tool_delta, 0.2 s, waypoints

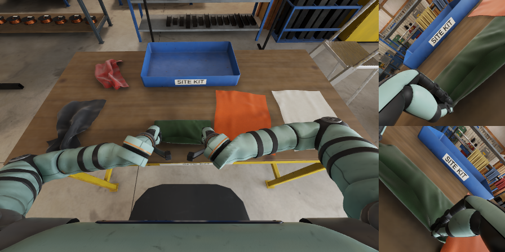R 60 524 241, -5 100 4, -1 -4 100, 0, tips 12 35 106, 18 40 105, 4 42 107. L -122 524 251, 3 100 9, 1 9 -100, 0, tips 12 -31 104, 18 -40 105, 4 -40 104. Base. Head 0 55. Camera 556, 0 86 52, 100 0 0

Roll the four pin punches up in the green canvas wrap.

R499500503500500500501t505535482i496480488m500487492 L500501504500500500500t504471485i498518490m500508495 B500500500
